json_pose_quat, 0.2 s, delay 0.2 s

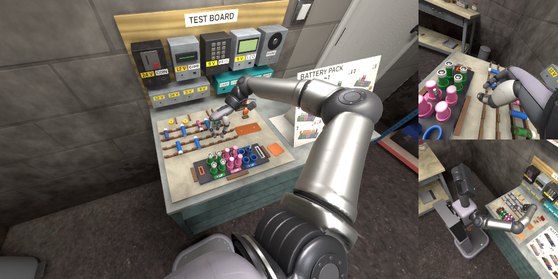R 437 -220 942, -43 19 -88, 37 93 2, 6, tips 13 26 104, 13 52 105, 6 36 61, -8 34 55. Base. Head -25 52. Camera 119 -34 1386, 56 -26 -79, -42 -91 0
{"arm": {"position": [0.437, -0.220, 0.942], "rotation": [0.237, -0.179, -0.953, -0.053], "gripper": 0.006, "thumb": [0.013, 0.026, 0.104], "index": [0.013, 0.052, 0.105], "middle": [0.006, 0.036, 0.061], "ring": [-0.008, 0.034, 0.055]}, "base": [0.000, 0.000, 0.000], "head": [-0.438, 0.908]}

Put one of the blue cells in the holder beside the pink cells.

{"arm": {"position": [0.521, -0.167, 0.919], "rotation": [0.098, -0.070, -0.993, -0.013], "gripper": 0.005, "thumb": [0.013, 0.027, 0.104], "index": [0.013, 0.051, 0.105], "middle": [0.005, 0.036, 0.062], "ring": [-0.008, 0.034, 0.056]}}
